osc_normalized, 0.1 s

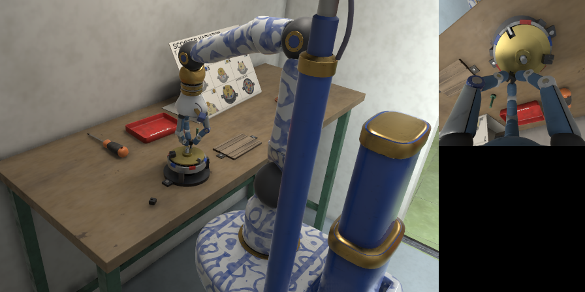R 384 -32 93, 1 0 -100, 84 54 1, 15, tips 0 -15 146, 13 8 146, -14 8 147. Base. Camera -329 700 667, 55 -67 -50, -75 -66 6

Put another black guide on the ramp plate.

[-0.001, -0.001, -0.017, 0.000, 0.000, 0.000, 0.99, 0.000, 0.000, 0.000, 0.000, 0.000, 0.000, 0.000, 0.000, 0.000, 0.000, 0.000, 0.000]
